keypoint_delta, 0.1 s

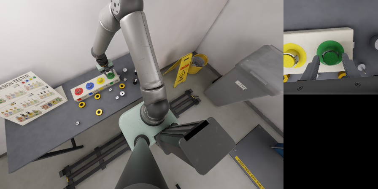R -267 664 451, 0 100 0, 84 0 54, 47. Base. Camera 754, 0 93 37, 100 0 0

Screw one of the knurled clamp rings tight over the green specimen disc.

R507489494503500495496500505 B500500500
